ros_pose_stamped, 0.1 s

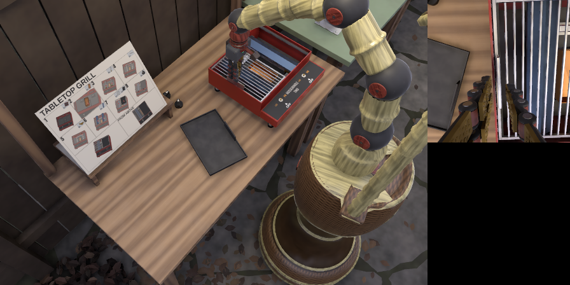R 563 -146 1008, 1 -1 -100, -23 -97 1, 20. Base. Camera 184 794 2218, 23 -44 -87, -89 -45 0
pose: {position: {x: 0.5634, y: -0.1463, z: 1.0080}, orientation: {x: 0.993, y: -0.118, z: 0.004, w: 0.004}}
gripper: {position: 0.0200}
base: {forward: 0.0000, left: 0.0000, turn_left: 0.000}

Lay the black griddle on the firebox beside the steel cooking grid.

pose: {position: {x: 0.5645, y: -0.1464, z: 1.0141}, orientation: {x: 0.993, y: -0.118, z: 0.001, w: -0.001}}
base: {forward: 0.0000, left: 0.0001, turn_left: 0.000}
